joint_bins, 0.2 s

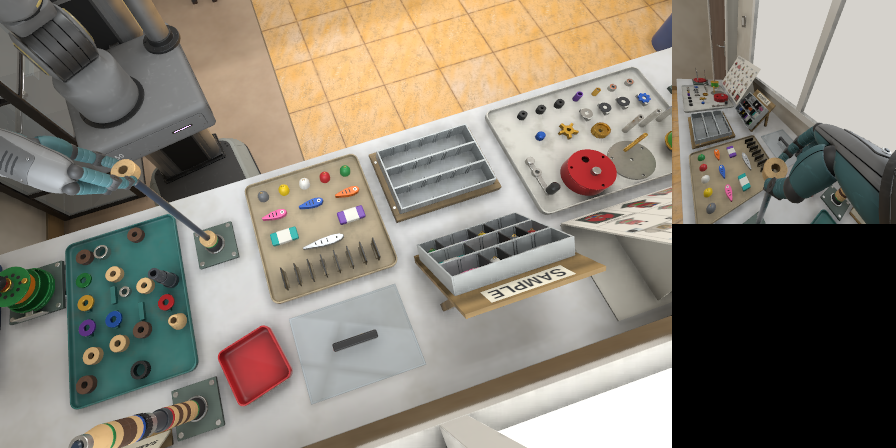R joints -23 4 -33 93 48 68 -34, 479 83 1066, -18 46 -87, 93 37 0, 14, tips 13 21 105, 13 58 105, 5 37 53. Torso joints 446. Base. Camera 792 239 1419, -34 11 -93, 46 89 -6

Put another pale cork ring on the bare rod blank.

128 129 128 130 129 126 126 0 128 128 128 128 128 128 128 128 128 128 128 128 128
